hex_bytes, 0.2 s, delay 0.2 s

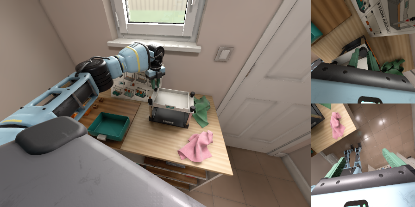R 381 124 27, 0 100 1, 89 1 -46, 110. L 0 387 559, 0 100 0, 83 0 55, 24. Base. Head 27 44. Camera 582, 0 70 72, 100 0 0

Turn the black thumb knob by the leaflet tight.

8008008008008008000008047FE8027ED7F4D58DE4800800800800800
